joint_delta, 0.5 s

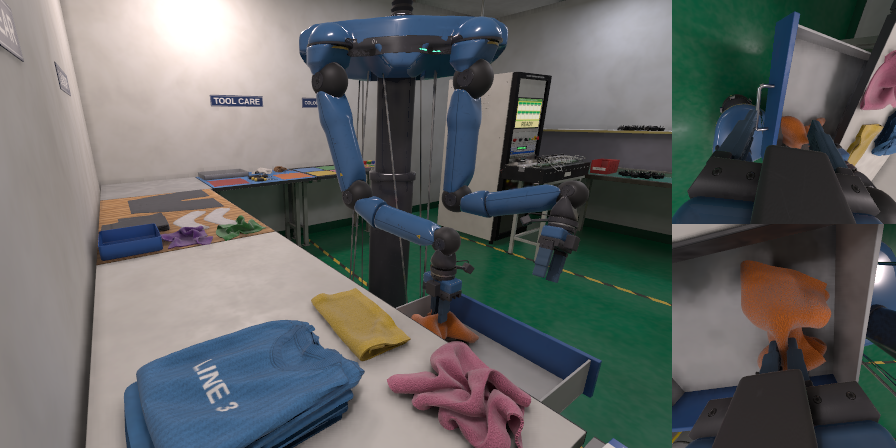R joints -52 13 69 -1 -82 103, 349 122 745, 2 0 -100, -77 -64 -1, 13. L joints 51 -8 115 26 -106 -4, 340 390 881, 32 -28 -91, 56 -71 42, 74. Torso joints 727. Base. Camera 1220 -73 1278, -95 -11 -29, -11 99 -1

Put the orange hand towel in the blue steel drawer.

R504504461510529494493 L501500499500500499500 B500500500
